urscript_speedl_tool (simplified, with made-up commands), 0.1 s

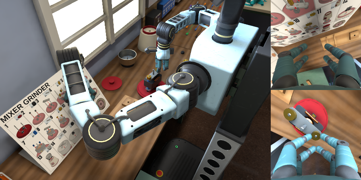R 135 681 851, -1 100 1, -6 -1 100, 19, tips 18 -18 131, 19 18 131, -19 7 127, -19 -7 128. L -217 614 545, 1 100 0, 76 0 65, 43, tips 19 30 131, 19 -30 131, -19 -29 131, -19 30 131. Base. Camera 815, 0 70 71, 100 0 0

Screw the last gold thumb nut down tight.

right: speedl(in_tool([-0.001, 0.013, 0.000, 0.01, 0.02, -0.58]), a=5)
right: rq_move(214)
right: set_thumb([0.000, -0.032, 0.011])
right: set_index([0.000, 0.041, 0.011])
right: set_middle([0.000, 0.021, 0.001])
right: set_ring([0.000, -0.021, 0.001])
left: speedl(in_tool([0.000, 0.000, 0.000, 0.00, 0.00, 0.00]), a=5)
left: rq_move(156)
left: set_thumb([0.000, 0.000, 0.000])
left: set_index([0.000, 0.000, 0.000])
left: set_middle([0.000, 0.000, 0.000])
left: set_ring([0.000, 0.000, 0.000])
set_base([0.000, 0.000, 0.00])
